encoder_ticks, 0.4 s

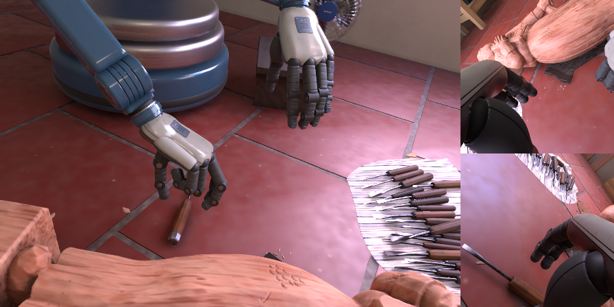R joints 41 8 -82 43 80 -18 -50, 717 47 52, 15 -3 -99, 39 92 3, 76, tips 21 17 177, 33 115 178, 9 115 178, -14 57 94, -30 55 85. L joints -2 14 -8 103 7 -62 12, 642 270 239, 0 0 -100, -100 0 0, 136, tips 21 15 175, 30 -148 177, 6 -149 178, -18 -150 173, -40 -147 146. Torso joints 12. Camera 1297 -60 592, -77 26 -58, 25 96 10
2510,2138,1112,2534,2958,1840,1480,76,21,17,177,33,115,178,9,115,178,-14,57,94,-30,55,85,2027,2211,1956,3220,2123,1338,2188,136,21,15,175,30,-148,177,6,-149,178,-18,-150,173,-40,-147,146,12

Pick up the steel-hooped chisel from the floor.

2499,2125,1136,2501,3007,1841,1395,63,21,24,177,33,108,178,9,107,178,-14,57,94,-29,55,85,2027,2211,1956,3220,2123,1338,2188,136,21,15,175,30,-148,177,6,-149,178,-18,-150,173,-40,-147,146,12
